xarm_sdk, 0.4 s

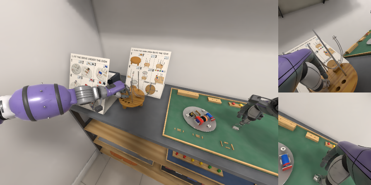R 425 -451 81, 0 0 -100, 80 -61 0, 21, tips 15 29 124, 24 65 125, 6 65 125, -10 40 66. L 588 64 81, 38 -45 -81, -52 63 -58, 0, tips 15 -39 124, 16 -56 125, 6 -43 74, -10 -40 66. Base. Head 0 39. Camera 185 0 426, 78 0 -63, 0 -100 0
right.set_servo_cartesian([424.6, -451.4, 81.3, -179.8, 0.0, 52.8])
right.set_gripper_position(183)
right.move_thumb(15.1, 29.2, 124.4)
right.move_index(23.8, 64.6, 125.5)
right.move_middle(6.1, 65.0, 125.3)
right.move_ring(-9.8, 40.4, 65.7)
left.set_servo_cartesian([587.9, 63.6, 81.3, -144.3, 0.2, -140.2])
left.set_gripper_position(0)
left.move_thumb(15.0, -39.0, 124.1)
left.move_index(16.1, -55.7, 125.2)
left.move_middle(6.0, -43.5, 74.2)
left.move_ring(-9.9, -39.8, 66.1)
base.move(0.0, 0.0, 0.0)
head.move(0.0, 39.0)

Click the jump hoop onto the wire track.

right.set_servo_cartesian([416.2, -476.8, 59.5, -179.8, -0.1, 51.7])
right.set_gripper_position(185)
right.move_thumb(15.2, 29.0, 124.4)
right.move_index(23.8, 64.7, 125.5)
right.move_middle(6.1, 65.3, 125.2)
right.move_ring(-9.9, 40.3, 65.8)
left.set_servo_cartesian([588.3, 64.4, 72.0, -145.0, 0.0, -140.1])
left.set_gripper_position(139)
left.move_thumb(14.0, -19.1, 127.1)
left.move_index(15.9, -55.5, 125.1)
left.move_middle(5.9, -43.7, 74.0)
left.move_ring(-9.9, -39.8, 66.2)
